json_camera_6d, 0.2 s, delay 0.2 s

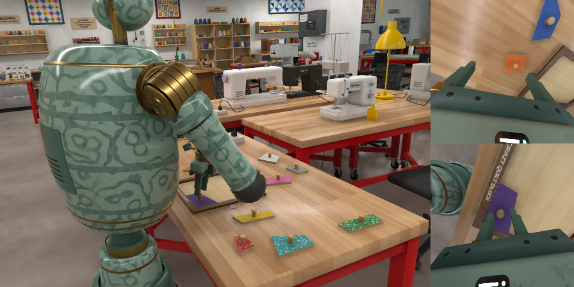R -51 162 1167, -12 92 38, 45 -29 84, 36. L -117 -24 1508, 5 95 30, 64 20 -75, 110. Base. Camera 547, -5 -95 -29
{"right": {"position": [-0.051, 0.162, 1.167], "rotation": [-0.883, -0.275, 0.379, 0.452, -0.289, 0.844], "gripper": 0.036}, "left": {"position": [-0.117, -0.024, 1.508], "rotation": [0.771, -0.230, 0.594, 0.635, 0.199, -0.746], "gripper": 0.110}, "base": [0.000, 0.000, 0.000]}

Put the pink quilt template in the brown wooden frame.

{"right": {"position": [0.030, 0.136, 1.202], "rotation": [-0.987, -0.082, 0.136, 0.155, -0.299, 0.942], "gripper": 0.036}, "left": {"position": [-0.117, -0.024, 1.508], "rotation": [0.771, -0.229, 0.595, 0.635, 0.199, -0.746], "gripper": 0.110}, "base": [0.000, 0.000, 0.000]}
